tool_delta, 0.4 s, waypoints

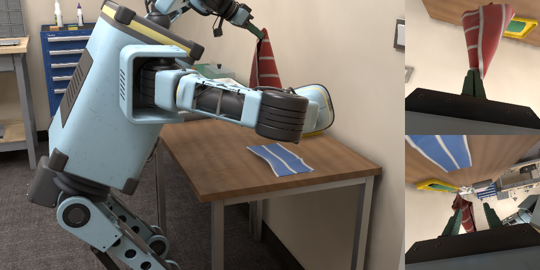R 223 421 1374, -29 34 89, -95 -1 -31, 49. L 189 216 1598, 76 61 23, -29 0 96, 2. Base. Camera 1381, 0 34 94, 100 1 0

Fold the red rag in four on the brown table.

R500501500500500500500 L500500500500500500501 B500500500
